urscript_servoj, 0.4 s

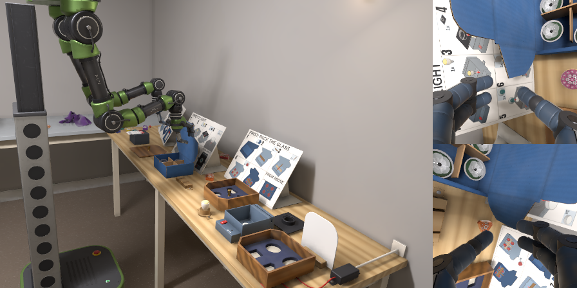R joints -9 8 102 -5 -108 -16, 587 -134 232, 61 20 -77, 69 36 63, 29, tips 0 -23 146, 12 23 146, -12 23 146. L joints -1 14 95 5 -112 -13, 623 165 248, 58 -25 -77, -76 17 -63, 30, tips 0 24 145, 12 -23 146, -12 -23 146. Torso joints 758. Base. Camera -154 -1625 714, 50 82 -29, 86 -51 6
servoj([-0.1590, 0.1337, 1.7721, -0.0840, -1.8920, -0.2807]) # right
rq_move(197) # right
set_thumb([0.000, -0.023, 0.146]) # right
set_index([0.012, 0.023, 0.146]) # right
set_middle([-0.012, 0.023, 0.146]) # right
servoj([-0.0253, 0.2505, 1.6659, 0.0912, -1.9546, -0.2349]) # left
rq_move(194) # left
set_thumb([0.000, 0.024, 0.145]) # left
set_index([0.012, -0.023, 0.146]) # left
set_middle([-0.012, -0.023, 0.146]) # left
set_torso([0.758])
set_base([0.000, 0.000, 0.0000])

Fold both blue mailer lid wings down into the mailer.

servoj([-0.1054, 0.2727, 1.5792, 0.2173, -1.8848, 0.1568]) # right
rq_move(194) # right
set_thumb([0.000, -0.024, 0.146]) # right
set_index([0.012, 0.024, 0.146]) # right
set_middle([-0.012, 0.024, 0.146]) # right
servoj([-0.0486, 0.3176, 1.5062, 0.2826, -1.8789, 0.1730]) # left
